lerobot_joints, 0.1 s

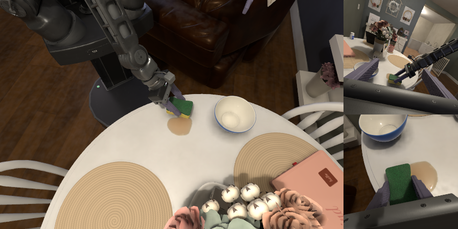R joints -55 56 -35 110 103 16 73, 545 96 798, 42 36 -83, 66 -75 0, 54. L joints -59 -51 -95 108 19 69 79, 414 372 1038, 56 -82 -10, -81 -57 16, 110. Torso joints 523. Camera 804 -106 1395, -37 23 -90, 54 84 0
{"right_j1.pos": -54.6, "right_j2.pos": 55.9, "right_j3.pos": -35.2, "right_j4.pos": 110.2, "right_j5.pos": 103.4, "right_j6.pos": 16.5, "right_j7.pos": 72.6, "right_grip.pos": 49, "left_j1.pos": -59.0, "left_j2.pos": -50.6, "left_j3.pos": -94.9, "left_j4.pos": 107.6, "left_j5.pos": 18.8, "left_j6.pos": 68.9, "left_j7.pos": 79.2, "left_grip.pos": 100, "t1.pos": 522.8}

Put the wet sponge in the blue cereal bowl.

{"right_j1.pos": -53.0, "right_j2.pos": 58.4, "right_j3.pos": -36.0, "right_j4.pos": 109.0, "right_j5.pos": 107.0, "right_j6.pos": 18.5, "right_j7.pos": 68.7, "right_grip.pos": 48, "left_j1.pos": -59.0, "left_j2.pos": -50.6, "left_j3.pos": -94.9, "left_j4.pos": 107.6, "left_j5.pos": 18.8, "left_j6.pos": 68.9, "left_j7.pos": 79.2, "left_grip.pos": 100, "t1.pos": 522.8}
